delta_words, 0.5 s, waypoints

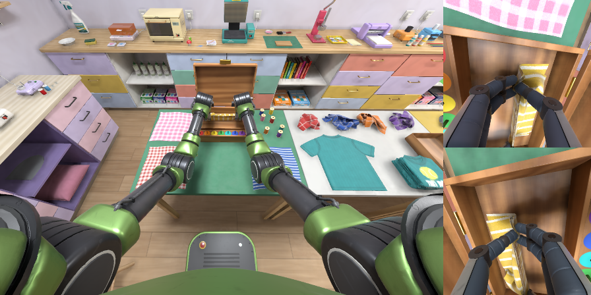R 101 675 701, -1 98 18, -5 18 -98, 0, tips 0 -6 145, 12 5 146, -12 5 147. L -85 674 699, 0 98 18, -3 -18 98, 0, tips 0 4 146, 12 -8 147, -12 -7 147. Base. Head 0 55. Camera 1533, 0 82 57, 100 0 0

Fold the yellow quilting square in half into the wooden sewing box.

R right 1 down 17 near 22 tipnear 2t500532478i500475485m500472484 L left 2 down 17 near 21 tipnear 2t500466476i500527485m500527485 B500500500 E500500
